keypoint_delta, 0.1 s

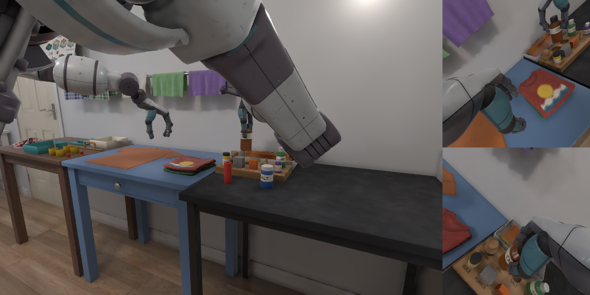R 108 161 1069, 1 100 -2, 22 2 98, 43, tips 22 26 153, 30 89 154, 6 89 155. L -289 164 1092, 0 100 0, -68 0 -73, 60, tips 22 -18 153, 30 -98 154, 6 -98 154. Base. Camera 1120, 0 21 98, 100 1 0

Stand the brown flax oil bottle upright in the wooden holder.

R516523514504500517499499487t502525494i499483496m500491497 L500500500497499497503499503t500500500i500499500m500500500 B500500500
